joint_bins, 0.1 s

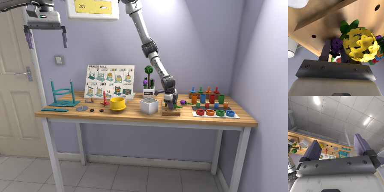R joints 61 43 -65 98 -110 97 -130, 534 -239 477, 0 0 -100, 0 -100 0, 94. L joints -4 24 -13 67 9 -64 41, 306 433 56, -5 27 -96, -50 82 26, 31. Torso joints 749. Base. Camera 1245 -190 503, -87 38 -32, 40 92 -1

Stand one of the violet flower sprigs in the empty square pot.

128 128 128 128 128 128 128 255 126 130 127 140 126 118 129 78 128 128 128 128
